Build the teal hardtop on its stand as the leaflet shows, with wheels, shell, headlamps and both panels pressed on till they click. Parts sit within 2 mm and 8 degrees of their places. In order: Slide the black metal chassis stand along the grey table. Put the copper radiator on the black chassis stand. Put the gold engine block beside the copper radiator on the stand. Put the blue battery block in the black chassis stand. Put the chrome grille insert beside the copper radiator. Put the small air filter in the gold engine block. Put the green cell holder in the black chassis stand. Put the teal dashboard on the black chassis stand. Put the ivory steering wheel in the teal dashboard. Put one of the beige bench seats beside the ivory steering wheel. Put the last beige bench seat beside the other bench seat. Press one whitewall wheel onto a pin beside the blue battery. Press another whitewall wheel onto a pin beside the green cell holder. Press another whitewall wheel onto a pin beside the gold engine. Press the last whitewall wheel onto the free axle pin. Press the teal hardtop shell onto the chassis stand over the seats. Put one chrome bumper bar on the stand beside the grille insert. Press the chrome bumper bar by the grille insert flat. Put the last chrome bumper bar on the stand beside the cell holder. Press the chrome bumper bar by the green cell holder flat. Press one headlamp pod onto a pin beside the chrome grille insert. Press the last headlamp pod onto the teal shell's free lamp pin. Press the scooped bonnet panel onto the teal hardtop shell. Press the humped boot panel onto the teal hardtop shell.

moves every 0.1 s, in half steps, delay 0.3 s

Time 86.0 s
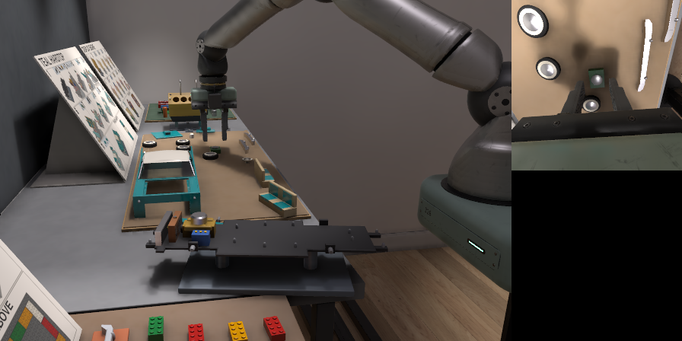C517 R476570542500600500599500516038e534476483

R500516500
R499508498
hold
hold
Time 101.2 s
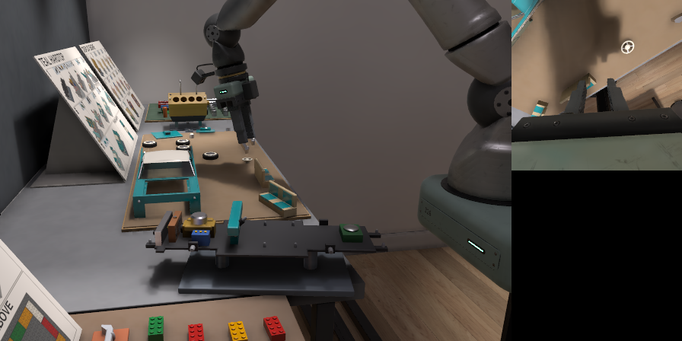C517 R497560506523597495533497594032e546455468

R500526515498494501500
R500514504
hold
hold
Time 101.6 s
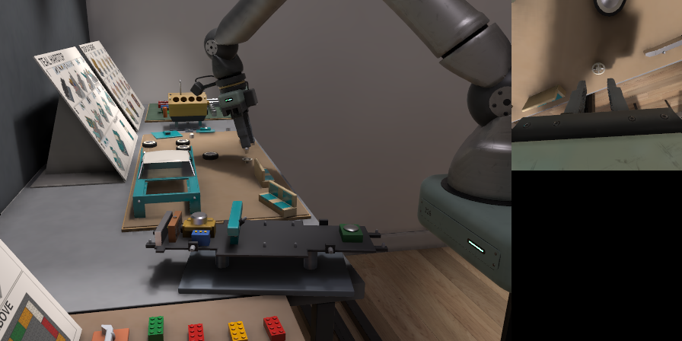C517 R497567517526597494520500598032e543461475

hold
R502510499500498500504
R502522499500496500500
R500526500502496499500
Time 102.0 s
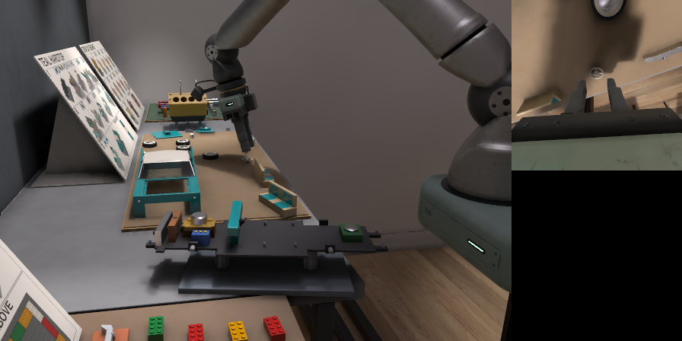C517 R497568517525597495520500598032e543461475

R500522500
R499518498500500500500
R500514500
hold
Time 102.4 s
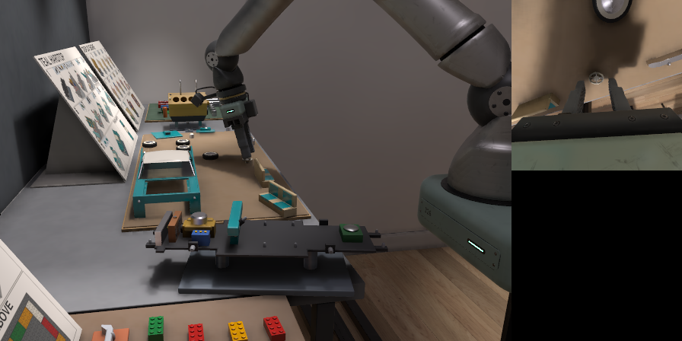C517 R498573517526597496517500598036e541463475

hold
hold
R500500500500500500464
hold
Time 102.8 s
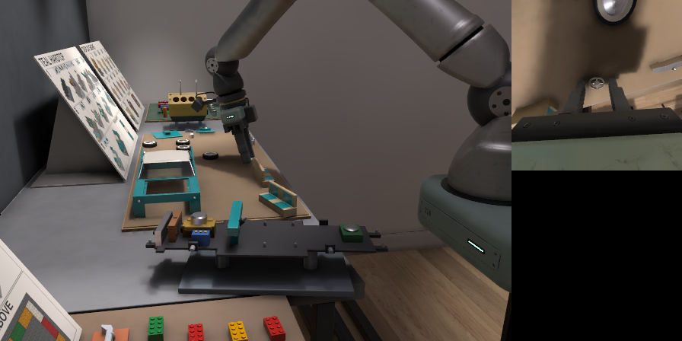C517 R498574517526597496518500598036e540464476

hold
hold
R499488498
R500468496
R502454479500500504500
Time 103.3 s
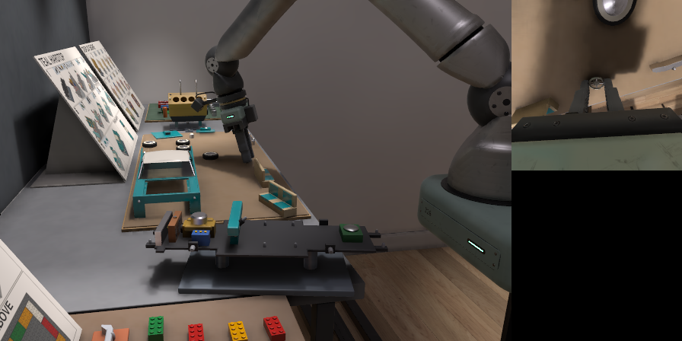C517 R498574517526597496518500598023e540464476

R503450453500498511500
R505452421500496515500
R506460395501496517500
R507468381500498520500
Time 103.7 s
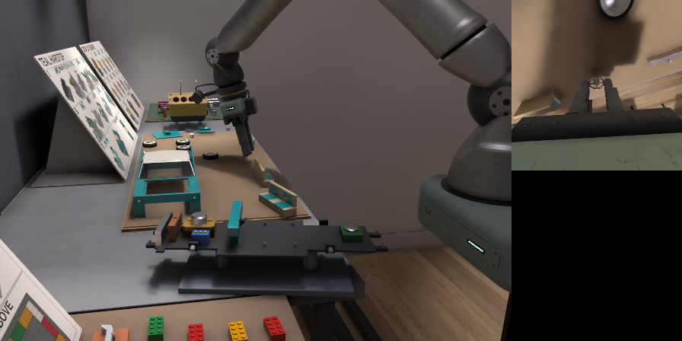C517 R498567514523597496517500598023e546457471

R508476374501498522500
R509480371501496522500
R506480370501496522500
R507480372501496522500
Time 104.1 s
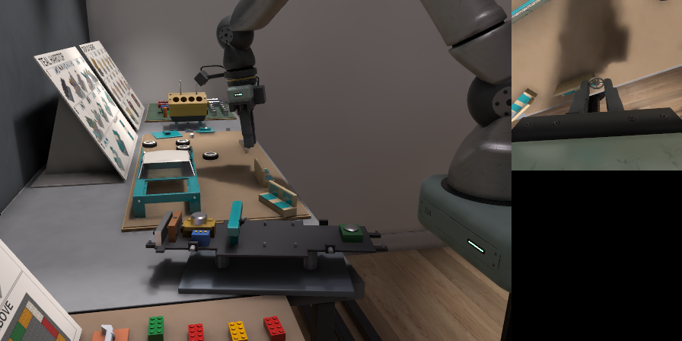C517 R499559490509600497515502599023e559443458

R507482372501496522500
R507482372501498522500
R507482372501498522500
R507482372503496521500
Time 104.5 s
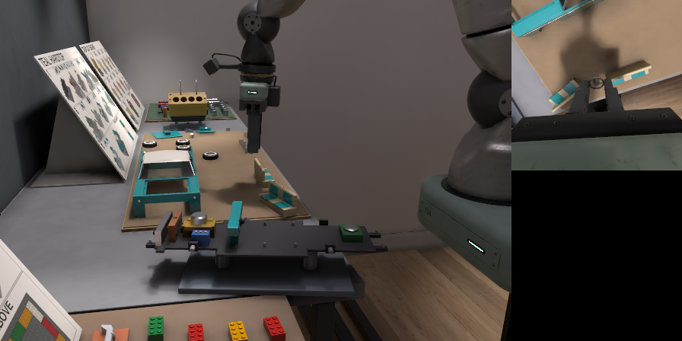C517 R501555461492600499511502599023e574436447

R507482372503496521500
R507482372501496522500
R507480372501496522500
R507484372503496521500
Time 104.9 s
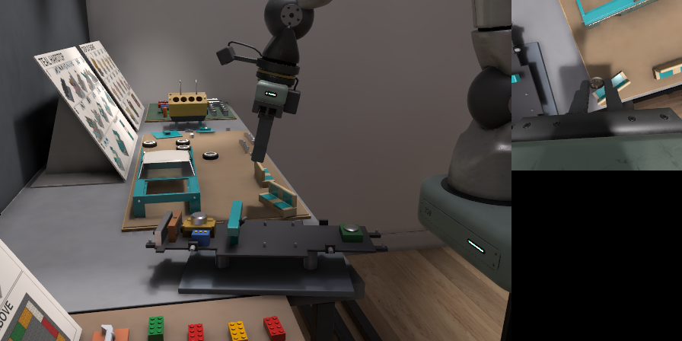C517 R502551433476597501509502600023e584433439

R504490374503498521500
R499500389502498519500
R496514410501498517500
R491526439501500513500
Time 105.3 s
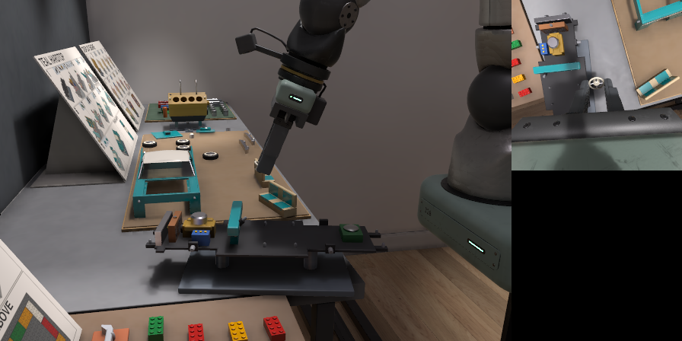C517 R504547401458591502505500600023e587433433

R486532469501500506500
R489526490
R495512498
R500504500
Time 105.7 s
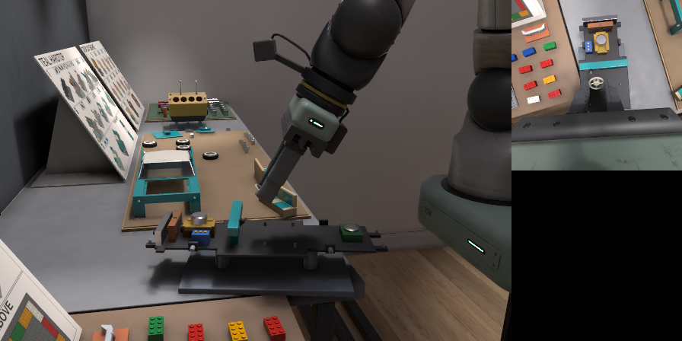C517 R502551387451587503504499600023e580436424

hold
hold
R496504502
R492508501e487504501
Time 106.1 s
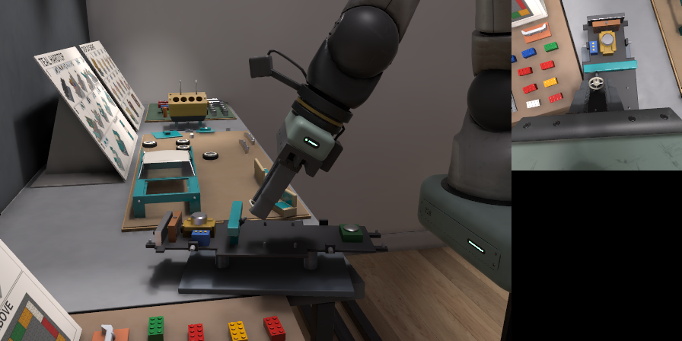C517 R501553386450587502504500600023e579436423

R490510502
R492508501
R493506499
R494506501
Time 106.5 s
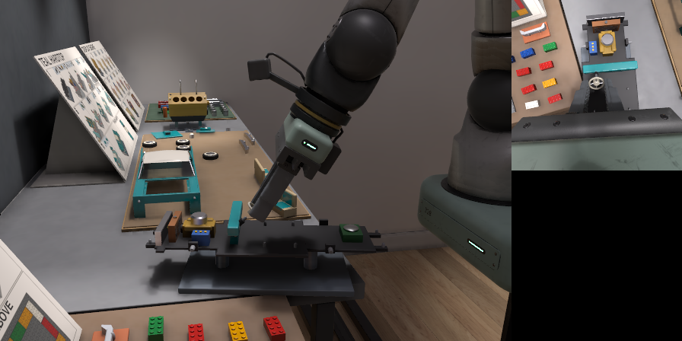C517 R500555386450587502504500600023e577437423

R496506500
R496504500
hold
hold
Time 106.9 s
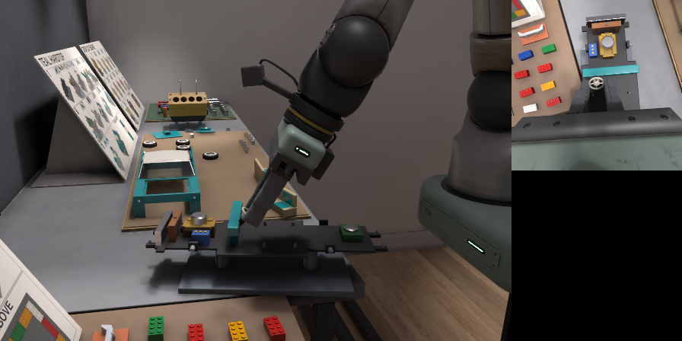C517 R498556387450587502504500600023e575438422

R500500500
hold
hold
hold
R500500500500500500510
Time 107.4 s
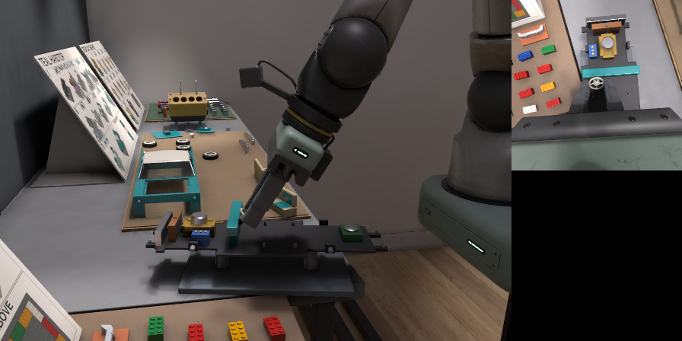C517 R498556387450587502504500600023e575438422

R500500500500500500507
hold
R508488499
R518470501
R525460522494510496500
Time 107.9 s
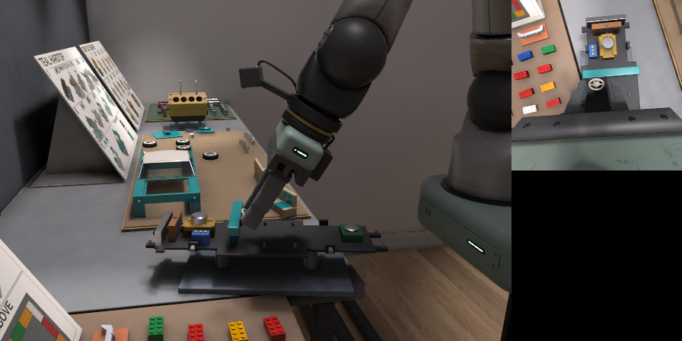C517 R498556387450587502504500600030e575438422

R527460547488522488500
R526478580482536479500
R524504610477550473500
R522522624478556470500
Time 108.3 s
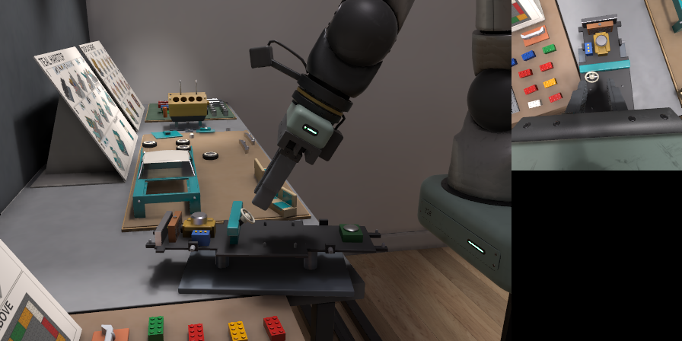C517 R503548392454589502512504599030e583434429

R521532626480558469500
R518536625483560470500
R516538622487558471500
R515536605492552473500
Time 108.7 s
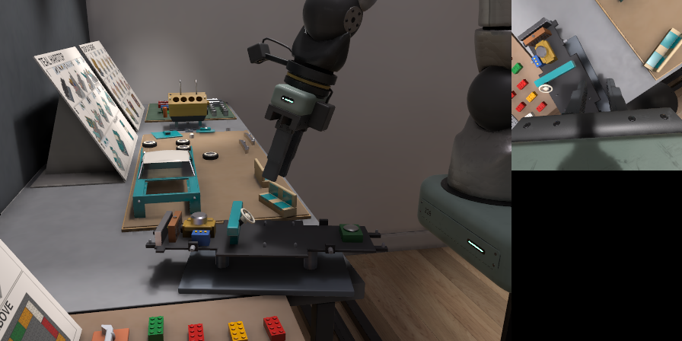C517 R508552417475597501552513584030e586433437

R514532586497542477500
R508530562499532483500
R505528541500522489500
R503518523500512496500
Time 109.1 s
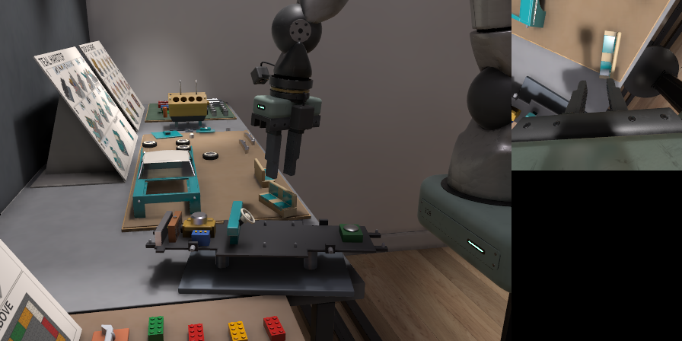C517 R512560441495600500582504556030e577435441

R501506508
hold
hold
R500512500500500500489
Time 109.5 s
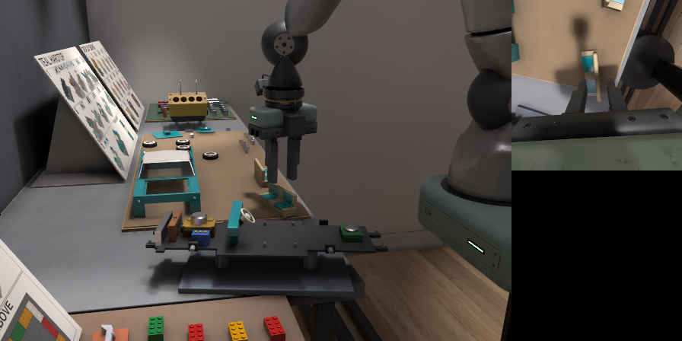C517 R513564447500600500588500547030e572437442

R500524500500502500500
R500526500
R500522500
R500518500
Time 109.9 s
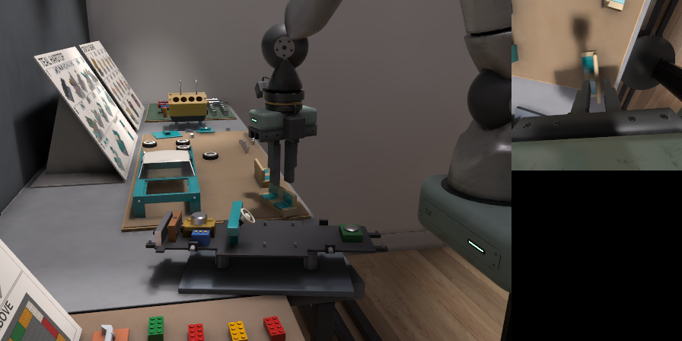C517 R512567447500600500589500546019e569437442

R500514500
hold
hold
hold
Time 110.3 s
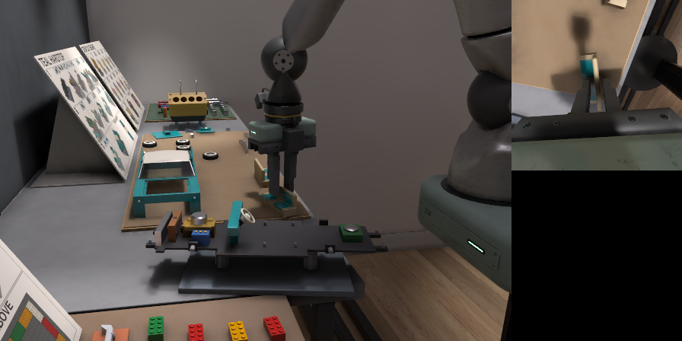C517 R512571447500600500589500546019e566439442

R500500500500500500481
hold
hold
hold
R502490499
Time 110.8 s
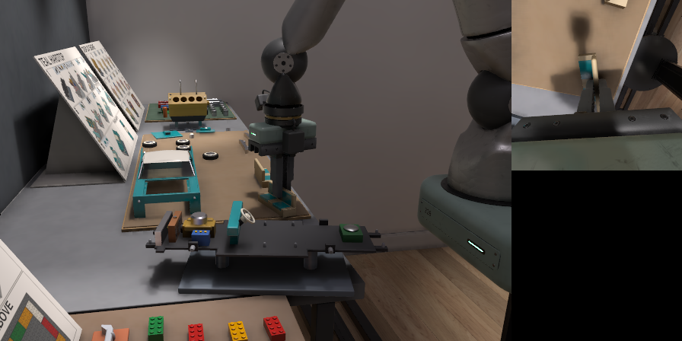C517 R512571447500600500589500546006e566439442

R500474496
R499462483500506500500
R497460462499512498500
R494456437499518498500
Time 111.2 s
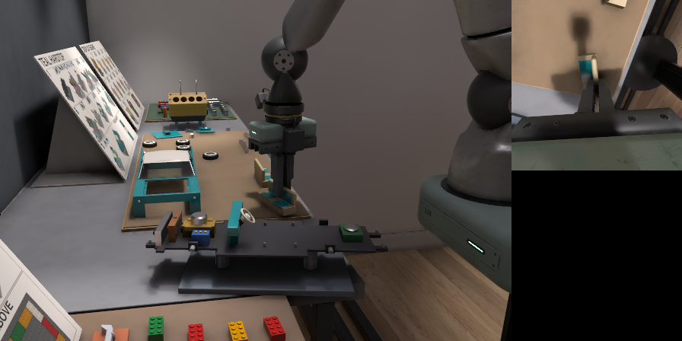C517 R513567446499600500589501546006e568438442

R490450417500524500500
R490448404500526500500
R490450397500528500500
R492452397500528500500
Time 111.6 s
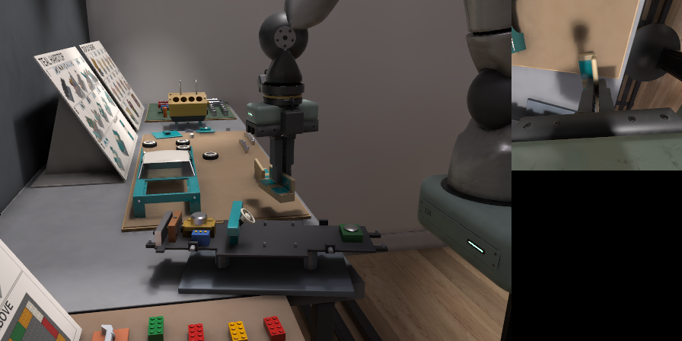C517 R511558433500600500594500534006e575435438

R491452395500528500500
R491460395500528500500
R491476395500528500500
R493502415500522500500
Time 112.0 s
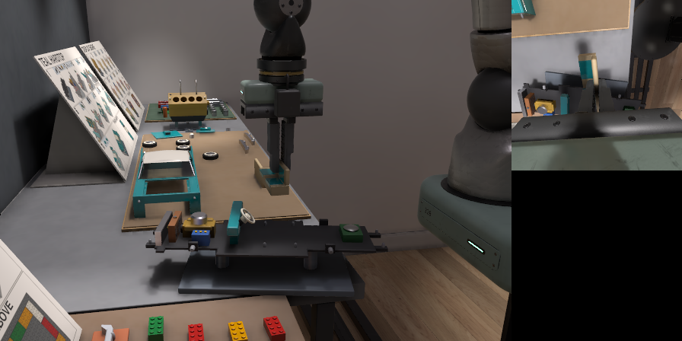C517 R509546407500600500599500510006e579435433

R496534451498512501500
R498548481498506501500
R498544496
R500532500
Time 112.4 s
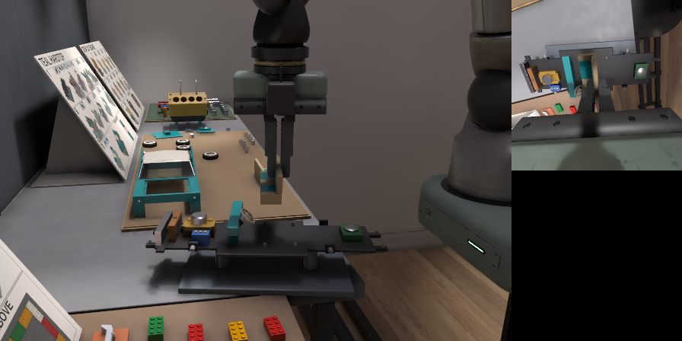C517 R508547393500600501600500497006e574437426

hold
hold
hold
R498508501
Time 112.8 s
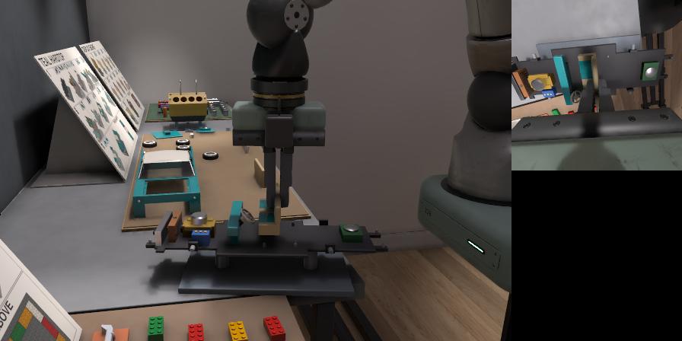C517 R507554392500600500600500496006e570439424

R496514500
R494514501
R494510501
R496508500
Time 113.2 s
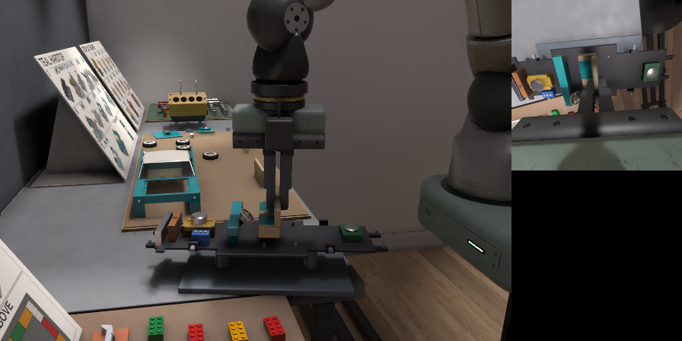C517 R507556392500600500600500496006e569439424

R498508501
R500508500
R500508500
R500508500
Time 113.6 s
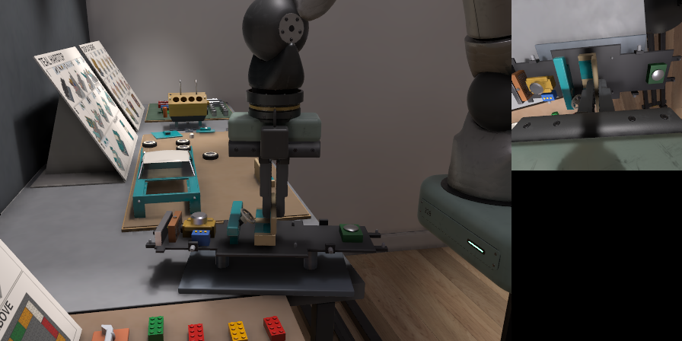C517 R506558392500600500600500496006e568440423

R500508500
hold
hold
R500500500
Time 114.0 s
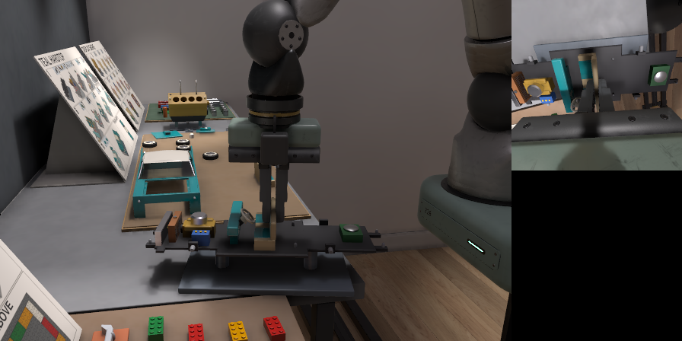C517 R506559392500600500600500496006e567441422

hold
hold
hold
R500500500500500500513
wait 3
R500494500
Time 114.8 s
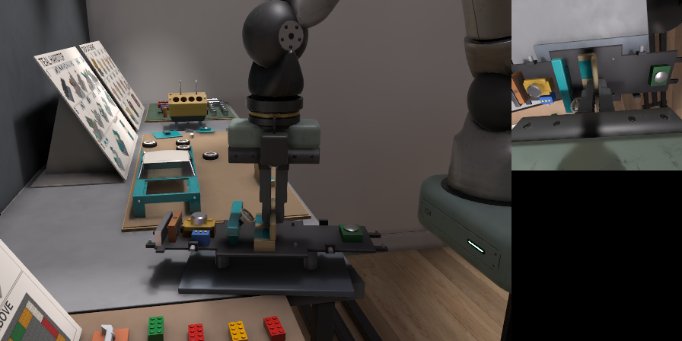C517 R506559392500600500600500496019e567441422

R500478500
R501464508
R498458525500498500500
R497464552500496500500
R496480585500494500500
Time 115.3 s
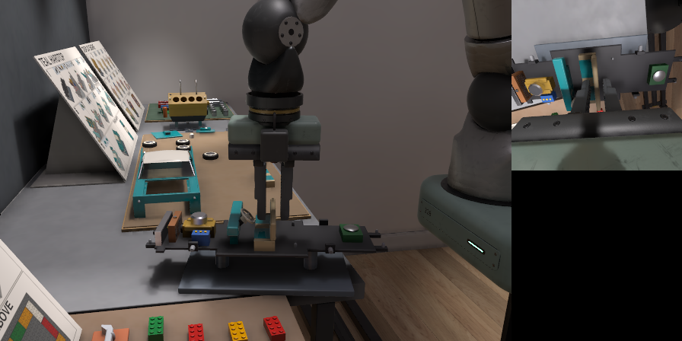C517 R506555393500600500600500496019e569439424

R495496609500494500500
R495504618499492498500
R497506617499492498500
R496508620500492500500
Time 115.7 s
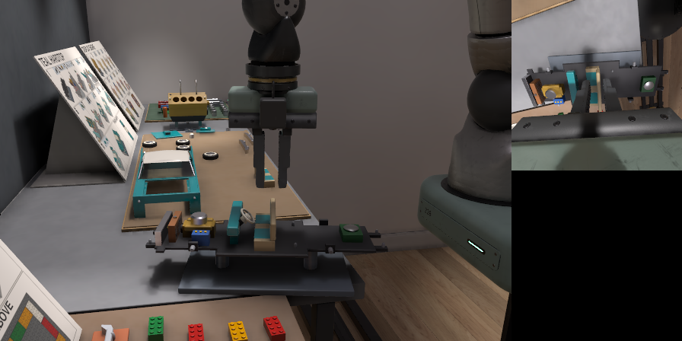C517 R506550407500600500600500499019e574436431

R495510618503492501500
R495508618502494499500
R496508620500494500500
R496510620500492500500
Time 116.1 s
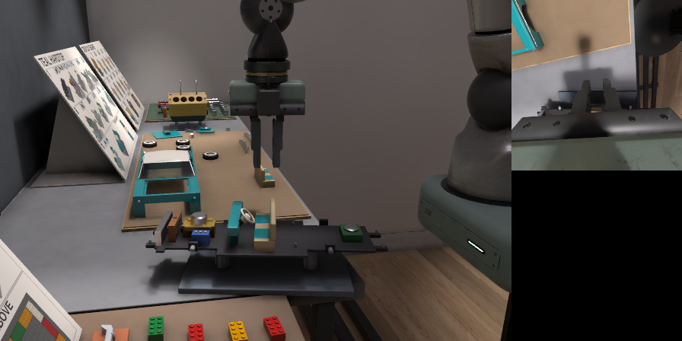C517 R505551433500600499600500506019e575436438

R496512615502492499500
R494516612502492499500
R497522602500494500500
R496528580501496502500
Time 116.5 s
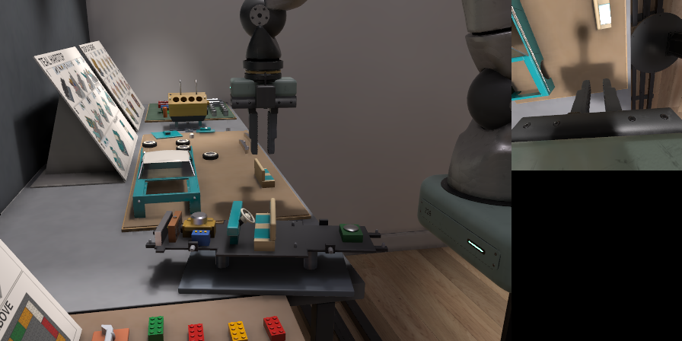C517 R504554460500600499599500511019e570437445

R496532556501496502500
R499534533
R499530518502498499500
hold
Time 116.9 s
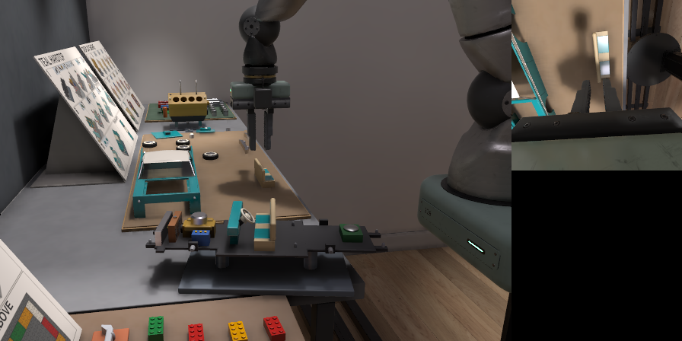C517 R503560481500600499599500516019e563441451

hold
R500500500
hold
R500506500
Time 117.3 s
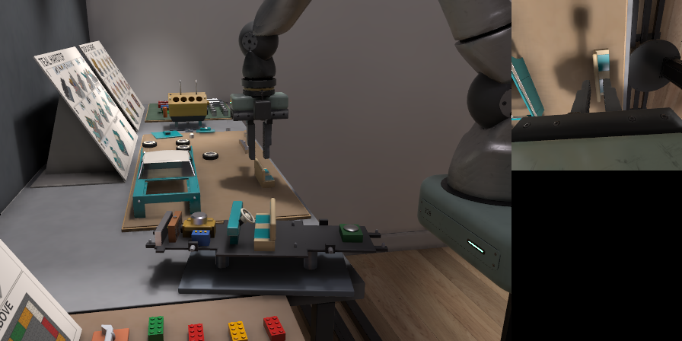C517 R503564483501600500599499517019e560442453

R503516501
R503526501498502501500
R500526500
R500522500
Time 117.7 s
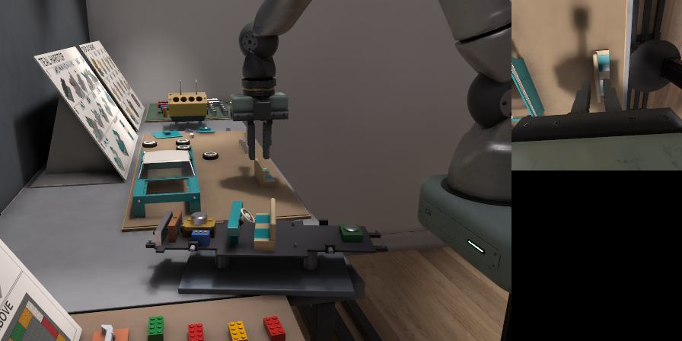C517 R503565483500600500599500517019e559443453

R501516497
R500510500
hold
hold
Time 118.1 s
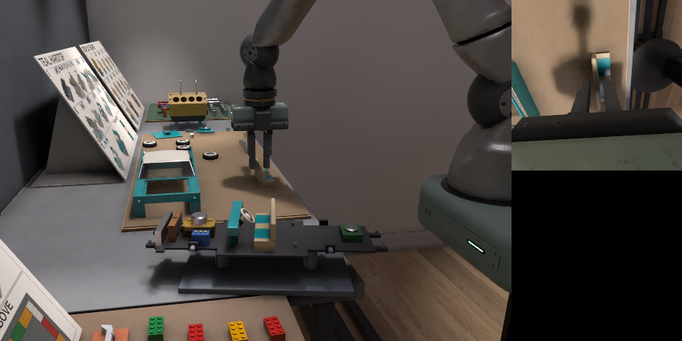C517 R503570483500600499599500516019e557445454

hold
R500500500500500500481
hold
hold
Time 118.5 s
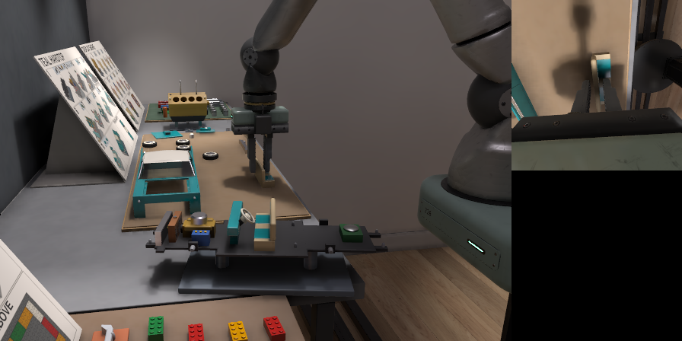C517 R503571483500600499599500516019e556445454

hold
R501494497500498500500
R501476493500494500500
R504462479500480500500
R506462454500456500500
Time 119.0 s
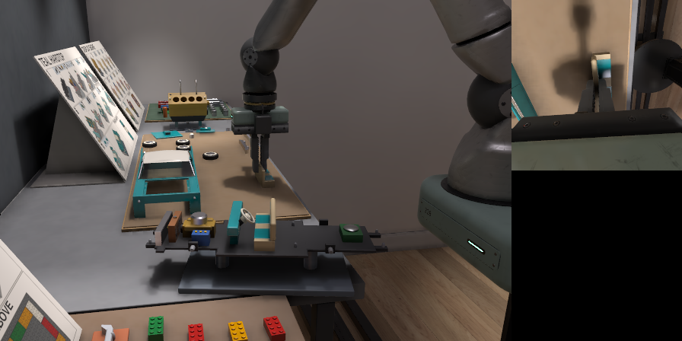C517 R503570483500600499599500517006e557445454

R510466432500434500500
R512466418500424500500
R514468413500420500500
R513472411500418500500
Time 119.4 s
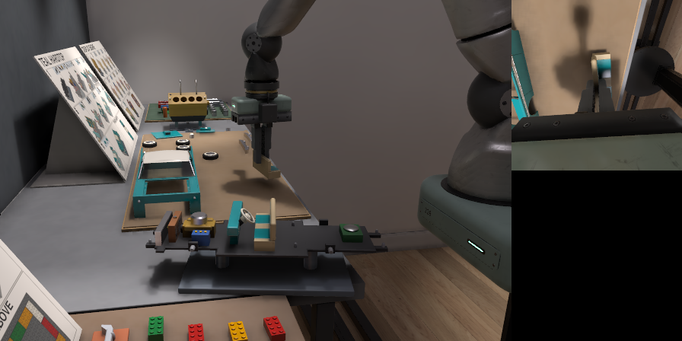C517 R504562474500600500588500547006e565440451

R511474410500418500500
R513474409500418500500
R513474409499418498500
R513474409499418498500
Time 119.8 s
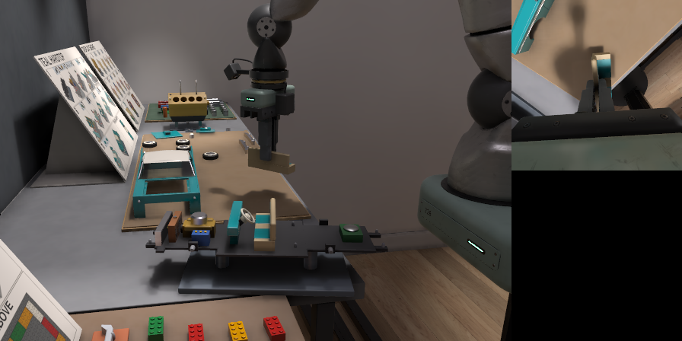C517 R507556454499600500544500590006e574436446

R513474409500418500500
R513474409500418500500
R513474409499418498500
R513474409499418498500
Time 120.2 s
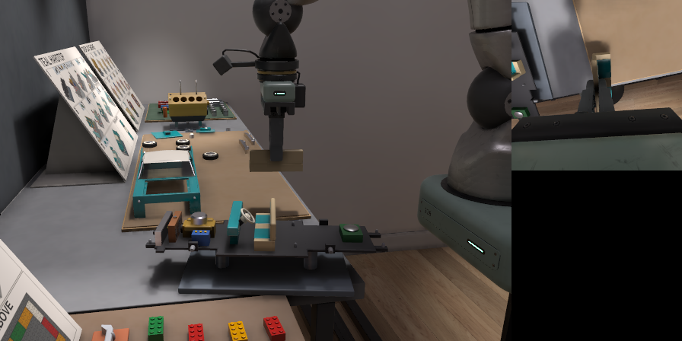C517 R510549431500600500474499597006e580434442

R513476409498418501500
R513480409498418501500
R513486409500418500500
R514498407500418500500
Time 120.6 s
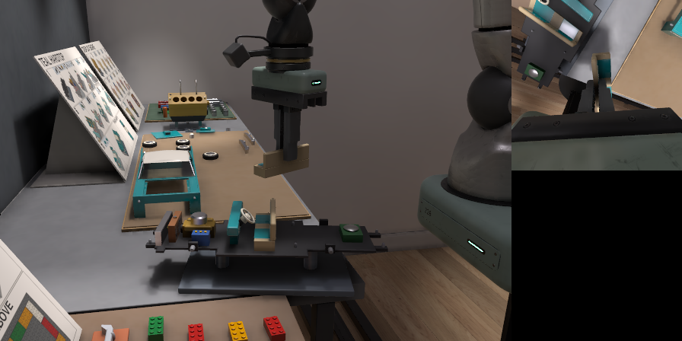C517 R513544413500600500427500568006e582433439

R511516421500428500500
R507542451500454500500
R502558479498480501500
R499554494498494501500e461514500
